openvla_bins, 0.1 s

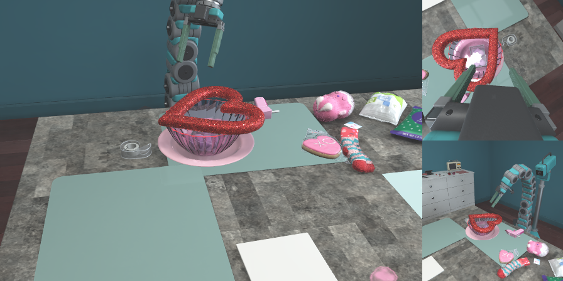R -41 -212 1222, -23 97 -2, -91 -21 36, 80. Camera 1393, 1 -87 -50

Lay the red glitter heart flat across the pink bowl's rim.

done
